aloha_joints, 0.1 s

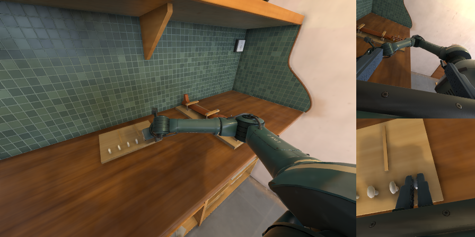R joints 73 37 -82 101 -144 68 66, 600 -127 34, 71 6 -70, 10 -100 2, 8. L joints 53 46 0 116 -51 79 -7, 347 164 381, 2 -99 -13, -98 -5 19, 110. Torso joints 422. Base. Head -26 32. Camera 110 -39 430, 76 -37 -53, -44 -90 0
[0.919, 0.794, 0.000, 2.019, -0.896, 1.375, -0.117, 1.00, 1.283, 0.642, -1.439, 1.765, -2.521, 1.193, 1.144, 0.07, 0.422, 0.000, 0.000, 0.000, -0.453, 0.558]

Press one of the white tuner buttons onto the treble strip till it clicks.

[0.919, 0.795, 0.001, 2.019, -0.895, 1.375, -0.117, 1.00, 1.292, 0.647, -1.433, 1.773, -2.509, 1.202, 1.139, 0.00, 0.422, 0.000, 0.000, 0.000, -0.453, 0.557]
